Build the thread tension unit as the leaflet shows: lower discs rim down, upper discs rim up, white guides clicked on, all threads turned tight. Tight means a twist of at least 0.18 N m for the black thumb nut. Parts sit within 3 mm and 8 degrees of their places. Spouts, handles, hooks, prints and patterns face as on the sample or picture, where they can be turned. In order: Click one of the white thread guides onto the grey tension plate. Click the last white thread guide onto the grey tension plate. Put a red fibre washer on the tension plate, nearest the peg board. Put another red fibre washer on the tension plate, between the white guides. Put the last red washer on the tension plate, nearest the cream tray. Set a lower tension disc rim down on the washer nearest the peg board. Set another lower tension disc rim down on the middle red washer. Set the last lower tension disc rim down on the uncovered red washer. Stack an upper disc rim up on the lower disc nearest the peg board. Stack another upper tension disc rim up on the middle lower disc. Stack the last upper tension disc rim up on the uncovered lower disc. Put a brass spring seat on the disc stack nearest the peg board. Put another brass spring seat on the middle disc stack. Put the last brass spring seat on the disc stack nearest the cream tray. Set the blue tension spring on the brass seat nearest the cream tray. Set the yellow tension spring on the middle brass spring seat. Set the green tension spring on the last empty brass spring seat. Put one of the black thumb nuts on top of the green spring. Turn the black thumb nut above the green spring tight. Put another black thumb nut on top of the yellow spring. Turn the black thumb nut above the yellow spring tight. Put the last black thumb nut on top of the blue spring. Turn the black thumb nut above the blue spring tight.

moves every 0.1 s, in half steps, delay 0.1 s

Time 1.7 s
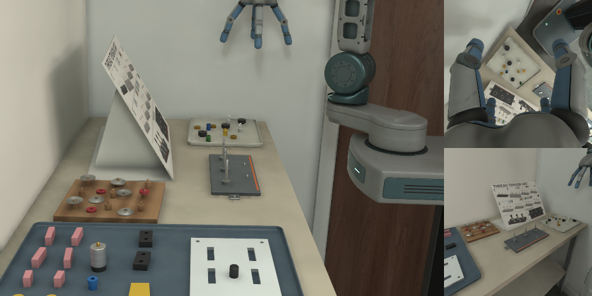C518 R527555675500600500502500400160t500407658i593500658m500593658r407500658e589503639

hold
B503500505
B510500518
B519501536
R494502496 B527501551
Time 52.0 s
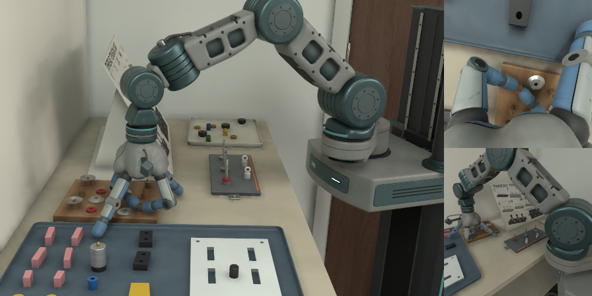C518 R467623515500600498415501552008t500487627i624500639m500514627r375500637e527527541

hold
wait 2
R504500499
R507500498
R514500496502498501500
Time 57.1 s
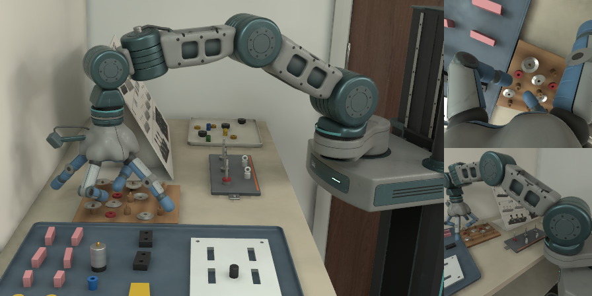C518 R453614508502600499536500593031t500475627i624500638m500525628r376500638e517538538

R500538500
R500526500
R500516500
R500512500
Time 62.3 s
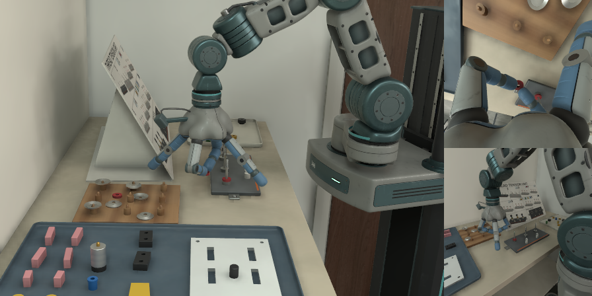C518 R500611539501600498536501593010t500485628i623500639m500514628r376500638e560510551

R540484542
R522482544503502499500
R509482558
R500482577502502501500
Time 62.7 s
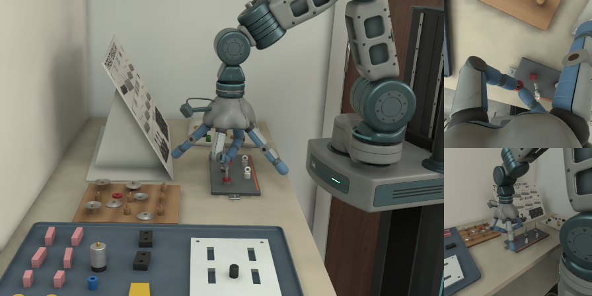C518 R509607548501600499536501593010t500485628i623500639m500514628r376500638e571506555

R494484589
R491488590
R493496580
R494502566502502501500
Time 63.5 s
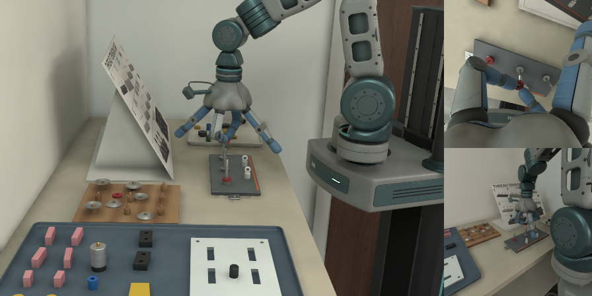C518 R508606576500600500538500593010t500485628i623500639m500514628r376500638e568505561

R499510502
R500504500
hold
hold
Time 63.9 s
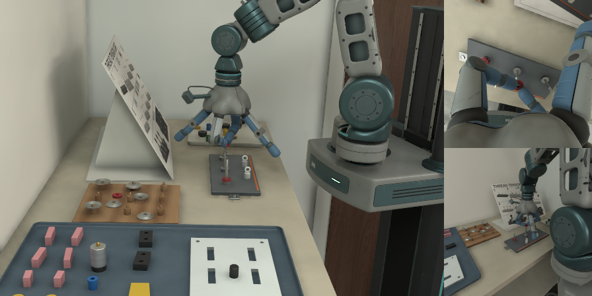C518 R508608578500600500538500593010t500485628i623500639m500514628r376500638e566505562

hold
R501502498
R503504499
R503506499
R502506501
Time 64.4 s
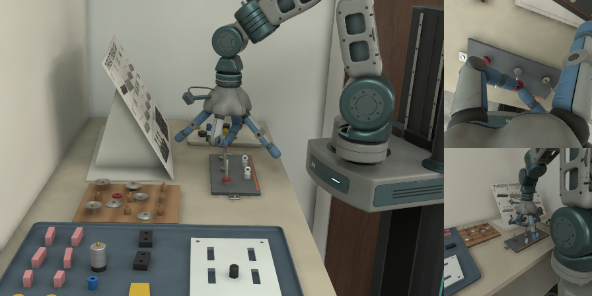C518 R508609578500600500538500593010t500485628i623500639m500514628r376500638e567505561

R500506500
R500506500
R500508500
R500510500
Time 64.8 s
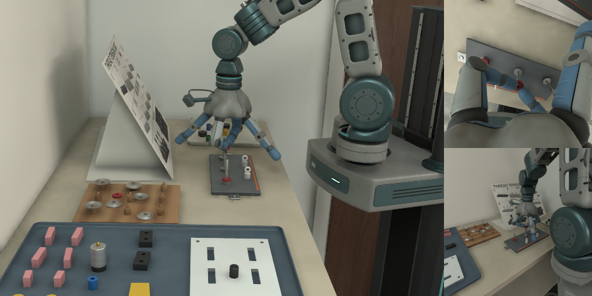C518 R508610578500600500538500593010t500485628i623500639m500514628r376500638e566505562

R500512500
R500512500
R500512500
R500510500
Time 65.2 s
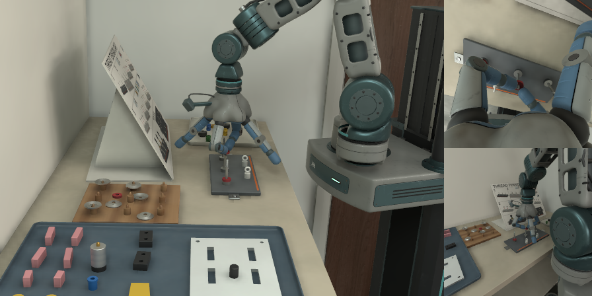C518 R508613578500600500538500593010t500485628i623500639m500514628r376500638e565506562

R500510500
R500508500
R500510500
R500514500i502500498r498500498
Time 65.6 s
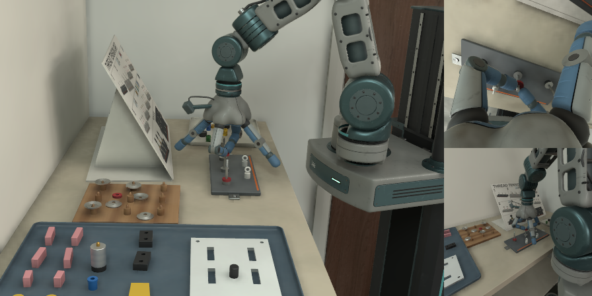C518 R508614578500600500538500593010t500486627i623500639m500514628r376500638e564506562

R500514500
R502510501
R500510500i502500498r498500498
R500512500r498500498e499508502
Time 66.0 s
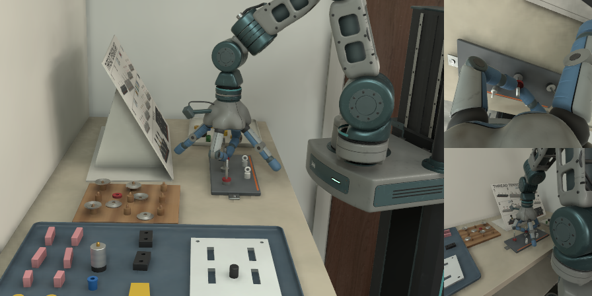C518 R508617578500600500538500593010t500485628i624500638m500514628r374500636e562507563

R500512500
R502510501
R499510502
R500512500
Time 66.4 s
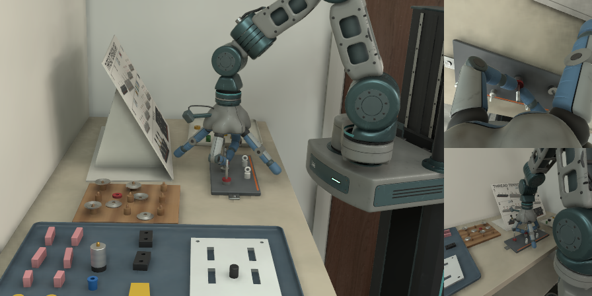C518 R508620578500600500538500593010t500485628i626500637m500514628r373500635e561508563

R500510500
R500508500
R500506500
R500506500
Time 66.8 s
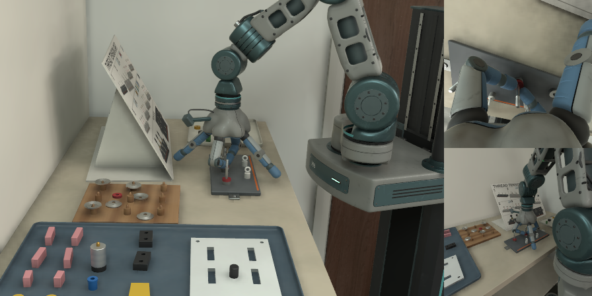C518 R508622578500600500538500593010t500485628i626500637m500514628r373500635e560508564

hold
Rr498500498
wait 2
Rt500501499m500498499r500500499
Rt500501500m500500501r501500501
R500500500t500498500m500502500
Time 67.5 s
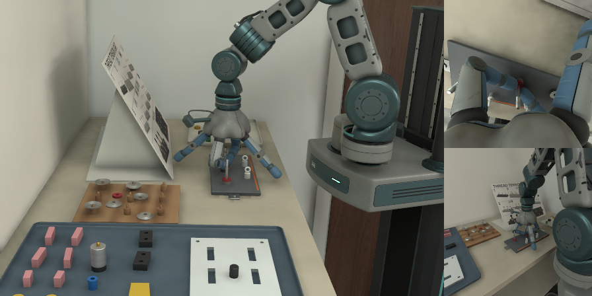C518 R508622578500600500538500593010t500485628i626500637m500514628r371500633e560509564

R500498500t500495500m500505500r500500501
Rt500489500m500512500
R500494500t500491500i499500501m500510500r502500502
R500484500r503500503
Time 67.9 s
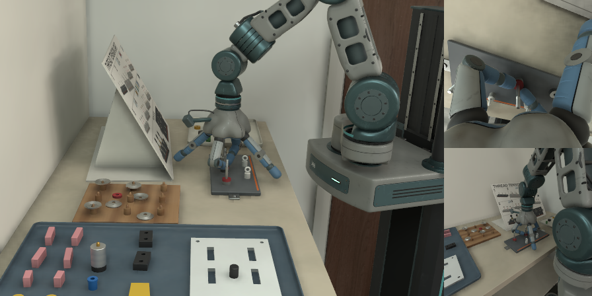C518 R508622578500600500538500593019t500480628i626500637m500519628r372500634e560508564

R500470500m500502500
R499456502i499500501r502500502
R500448500
R501456490
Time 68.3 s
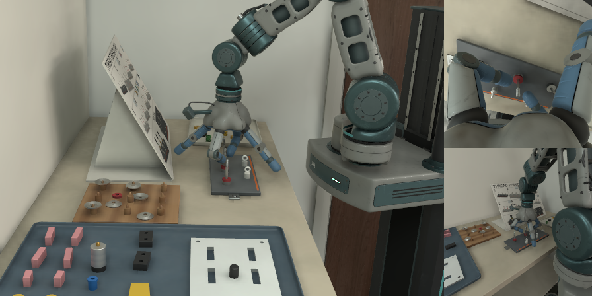C518 R508616578500600500538500593031t500475628i625500637m500525628r375500637e563507563

R502468477500498500500
R504478459500496500500
R508484441498494499500
R511492427499488497500
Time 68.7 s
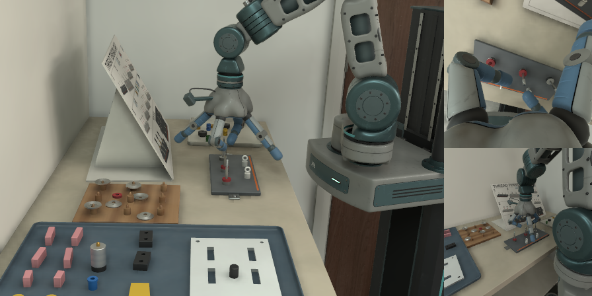C518 R509608573500600500537500593031t500475628i624500638m500525628r376500638e569505560

R510498423499484497500
R505500425501482498500
R499500432500484500500
R491500442498486499500
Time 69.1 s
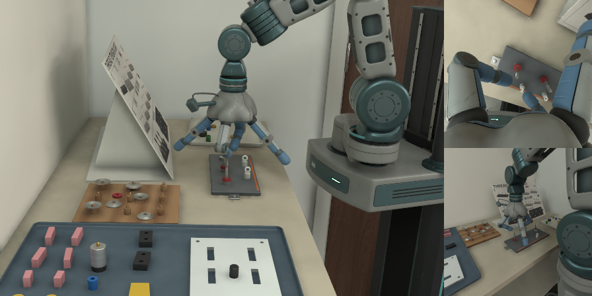C518 R511607557501600500527500596031t500475628i624500638m500525628r376500638e572505556

R482502449498486499500
R472502458498486499500
R462500463498486499500
R446500468499484497500
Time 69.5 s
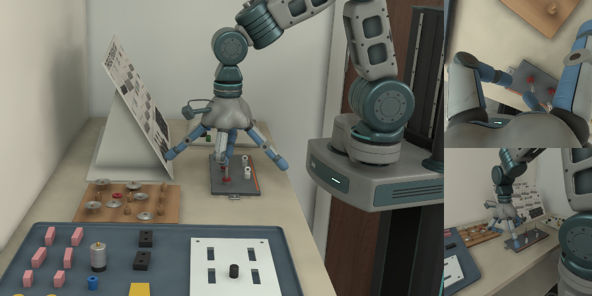C518 R507608546502600500516500599031t500475628i624500638m500525628r376500638e568506554

R429502473499482497500
R412502473498478499500
R401502473500474500500e414534486
R396502476500474500500e412544486
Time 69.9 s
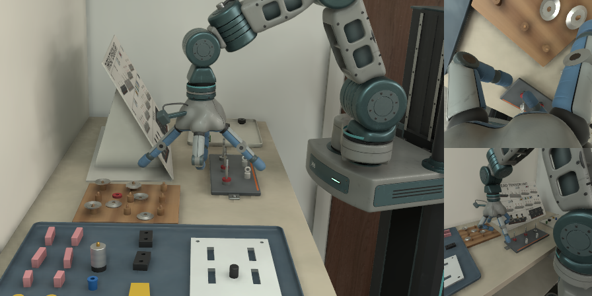C518 R493608539503600500503500600031t500475628i624500638m500525628r376500638e554510551

R395502478498474499500
R395500479498474499500
R397502480500476500500
R409506482500482500500
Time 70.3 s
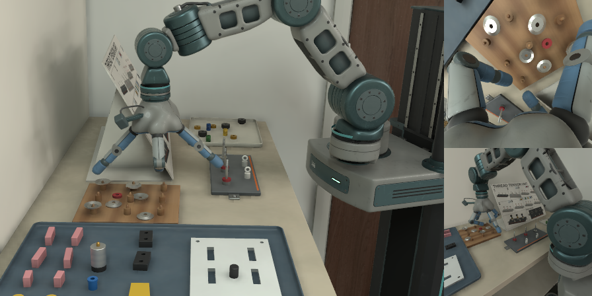C518 R470608534505600501483500599031t500475628i624500638m500525628r376500638e534520549

R426510486500490500500
R450512491
R472514494
R489508496
